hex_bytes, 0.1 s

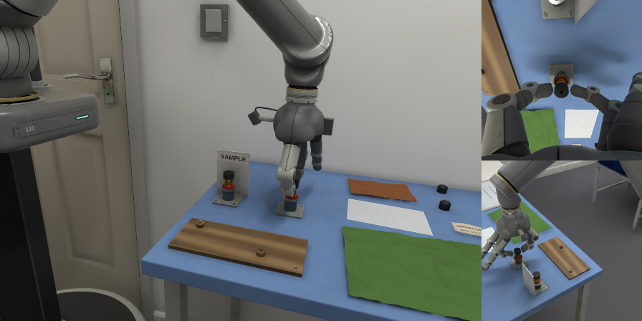R 119 269 617, 0 100 0, 38 0 93, 30, tips 0 -27 158, 30 124 157, 0 26 161, -30 125 157. Camera 326, 1 33 94, 100 -4 0

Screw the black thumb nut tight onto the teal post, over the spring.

8008008008067F15AED7E80082E7FE8008008008007BF7F4800800800
